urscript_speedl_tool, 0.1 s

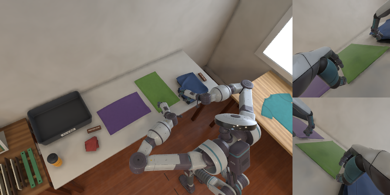R 476 1470 969, -27 93 24, -70 -37 62, 34, tips 22 31 154, 30 85 154, 5 85 155. L 264 1465 830, -15 93 34, 34 37 -86, 35, tips 22 -30 153, 30 -86 155, 6 -85 154. Base. Camera 1546, 7 84 54, 100 -8 0

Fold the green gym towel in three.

speedl(in_tool([-0.017, 0.136, -0.047, 0.23, -0.01, -0.01]), a=5) # right
rq_move(182) # right
set_thumb([0.000, 0.000, 0.000]) # right
set_index([0.000, 0.000, 0.000]) # right
set_middle([0.000, 0.000, 0.000]) # right
speedl(in_tool([-0.018, -0.130, -0.045, -0.19, -0.01, 0.00]), a=5) # left
rq_move(181) # left
set_thumb([0.000, 0.000, 0.000]) # left
set_index([0.000, 0.000, 0.000]) # left
set_middle([0.000, 0.000, 0.000]) # left
set_base([0.000, 0.000, 0.00])
